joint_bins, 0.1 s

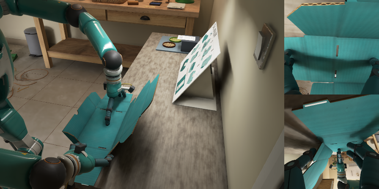R joints 68 41 -62 43 -46 67 -2, 598 -147 836, 5 80 -60, -100 8 2, 78, tips 0 -49 146, 12 47 146, -12 47 147. L joints 86 33 -86 60 -90 72 -43, 567 121 800, 1 1 -100, 2 -100 -1, 126, tips 0 98 129, 12 -97 132, -12 -97 132. Torso joints 475. Base. Camera 837 -563 1383, -18 80 -57, 97 24 2

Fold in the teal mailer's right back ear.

127 131 128 134 128 130 127 158 128 128 128 128 128 128 128 128 128 128 128 128 128 128 128 128 255 128 128 128 128 128 128 128 128 128 128 128 128 128
